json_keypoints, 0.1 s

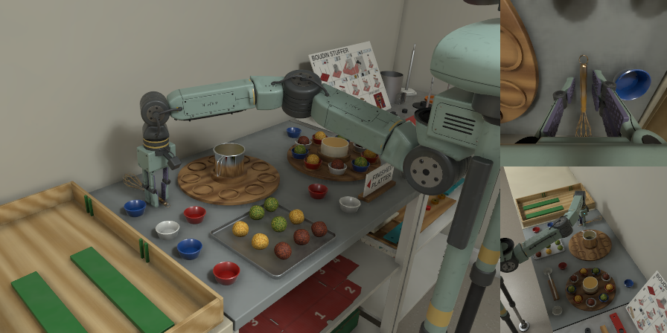R 797 337 840, 5 1 -100, -4 100 1, 30. Base. Camera -85 892 1445, 62 -64 -45, -71 -71 2
{"arm": {"points": [791.3, 336.0, 960.2, 797.8, 312.1, 840.2, 795.6, 361.7, 840.4]}, "base": [0.0, 0.0, 0.000]}

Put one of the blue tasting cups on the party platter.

{"arm": {"points": [790.8, 338.0, 968.7, 797.4, 314.2, 848.7, 795.0, 363.7, 848.9]}, "base": [-0.1, 0.1, 0.000]}
